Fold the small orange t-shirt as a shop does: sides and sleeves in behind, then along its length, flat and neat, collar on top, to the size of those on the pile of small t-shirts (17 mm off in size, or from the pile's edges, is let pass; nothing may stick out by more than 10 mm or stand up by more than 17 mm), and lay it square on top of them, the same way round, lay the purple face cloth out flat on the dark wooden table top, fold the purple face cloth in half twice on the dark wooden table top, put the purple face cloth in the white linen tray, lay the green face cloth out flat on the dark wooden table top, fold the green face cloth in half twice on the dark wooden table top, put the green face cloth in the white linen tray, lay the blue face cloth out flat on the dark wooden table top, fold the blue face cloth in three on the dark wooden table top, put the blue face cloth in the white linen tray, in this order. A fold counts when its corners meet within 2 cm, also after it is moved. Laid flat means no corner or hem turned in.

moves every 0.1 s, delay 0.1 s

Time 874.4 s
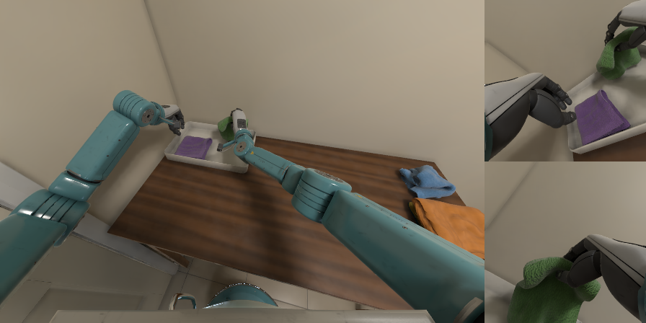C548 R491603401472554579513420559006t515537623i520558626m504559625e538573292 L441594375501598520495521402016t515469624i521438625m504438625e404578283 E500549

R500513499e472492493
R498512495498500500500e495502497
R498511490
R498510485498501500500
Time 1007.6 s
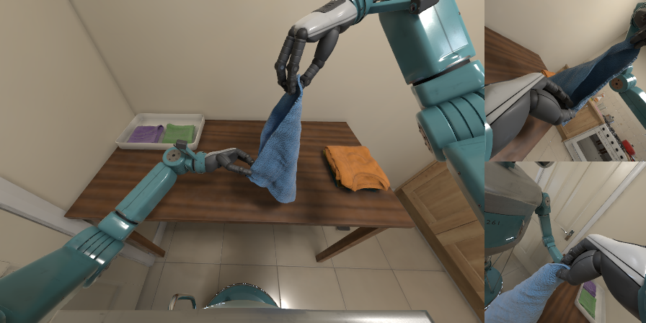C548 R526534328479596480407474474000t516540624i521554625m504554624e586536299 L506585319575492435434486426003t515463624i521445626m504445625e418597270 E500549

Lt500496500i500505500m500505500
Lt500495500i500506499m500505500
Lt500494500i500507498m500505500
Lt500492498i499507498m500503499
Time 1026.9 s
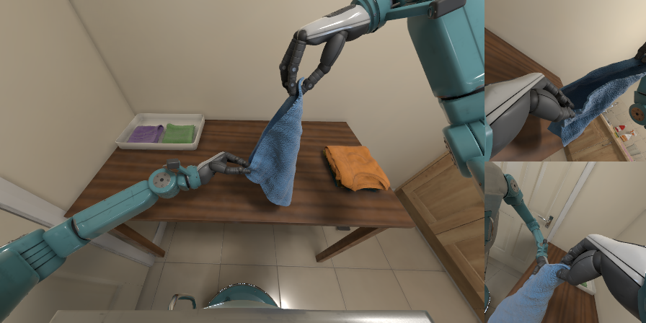C548 R527535328473594481404476516000t516540624i521554625m504554624e598541293 L503585321595497469468486406000t515463626i521449626m504449625e395586266 E500549

R503503499497516500500 L486491508503499511500e479463516
R504505499497516500500 L485490508503498511500e479460515
R505505499497516499500 L484488507503498511500
R504506499497515499500e516500488 L484488506503499512500
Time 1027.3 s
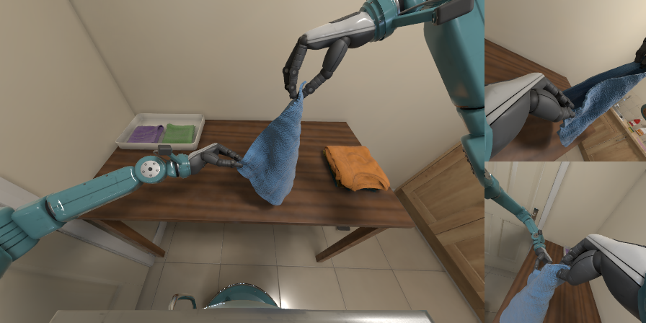C548 R529537328470594484410478539000t516540624i521554625m504554624e604542289 L497582324595513471473485405000t515463626i521449626m504449625e386570272 E500549

R504506499497515499500 L484487506503499512500
R504507499496516499500 L485488505503498512500
R503508499496516500500 L486489503503498512500
R503508499497516500500 L487489502503499512500
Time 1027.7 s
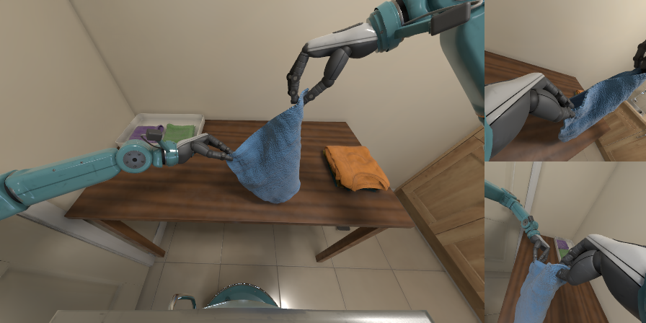C548 R530540328468594486420481557000t516540624i521554625m504554624e609542285 L491578327592528474477486404000t515463625i521449626m504449625e382560274 E500549

R503509499497515499500 L488490502504498513500
R502510499497515499500 L489490501504498514500
R502512499497516499500 L489490501503498513500
R502513499497516499500 L489490501503498513500
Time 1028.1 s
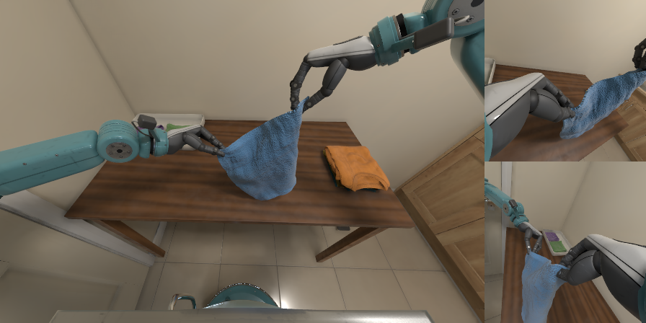C548 R531544328466593490437485576000t516540624i521554625m504554624e614543281 L485574328585548479483487402000t515462625i521449626m504449626e379550274 E500549

R502513499497516499500 L490490501504498513500
R501513499497516499500 L491490501504498514500
R501513499497516499500 L491490500504498514500
R501514499496515499500 L491490499503498514500
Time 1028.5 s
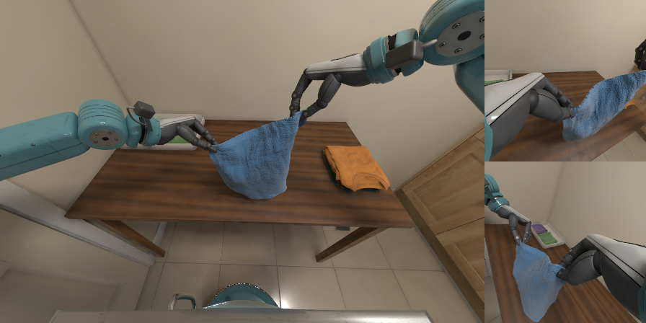C548 R532550327465593494456490589000t516540624i521554625m504554624e616543278 L480571328574565485489490401000t515462625i521449626m504449626e379545274 E500549

R500514500497515499500 L492491499503498514500e503483506
R500515500497516499500 L493491499504498515500
R500515500497516499500 L493491500504498516500
R499516499497516500500 L493491499504498516500
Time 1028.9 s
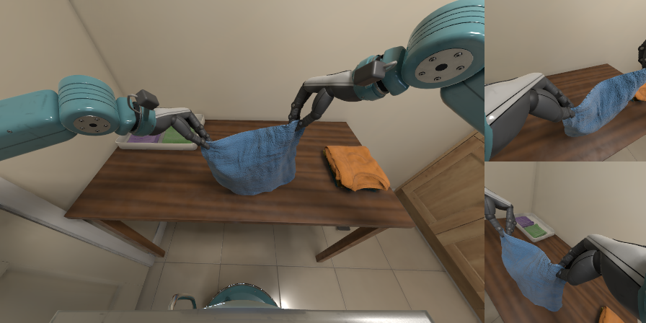C548 R532556327465594497477494597000t516540624i521554625m504554624e616544278 L476567328559580491494494400000t515462625i521449626m504449626e380538277 E500549

R499516499497515500500e497500503 L494491499504498515500
R499516499497515499500 L494492499504498515500
R499513500497512499500 L496494499503498513500
R499510500498509499500 L497495500502498509500
